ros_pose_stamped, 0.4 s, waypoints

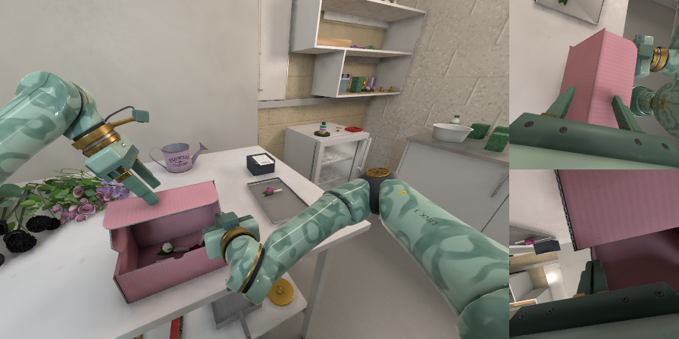R 542 -112 1031, 96 1 -27, -1 100 0, 2. L 573 24 1135, -7 -46 -89, -100 1 7, 68. Base. Head -24 27. Camera 167 -38 1360, 81 -37 -45, -41 -91 0
right_pose: {position: {x: 0.5420, y: -0.1123, z: 1.0313}, orientation: {x: -0.003, y: 0.796, z: 0.003, w: 0.605}}
right_gripper: {position: 0.0022}
left_pose: {position: {x: 0.5729, y: 0.0239, z: 1.1355}, orientation: {x: 0.688, y: -0.685, z: 0.141, w: 0.192}}
left_gripper: {position: 0.0681}
base: {forward: 0.0000, left: 0.0000, turn_left: 0.000}
head: {pan: -0.427, tilt: 0.467}

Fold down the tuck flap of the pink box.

right_pose: {position: {x: 0.5420, y: -0.1117, z: 1.0319}, orientation: {x: -0.003, y: 0.797, z: 0.005, w: 0.604}}
right_gripper: {position: 0.0000}
left_pose: {position: {x: 0.5799, y: 0.0241, z: 1.1059}, orientation: {x: 0.695, y: -0.678, z: 0.114, w: 0.210}}
left_gripper: {position: 0.0611}
base: {forward: 0.0000, left: 0.0002, turn_left: 0.000}
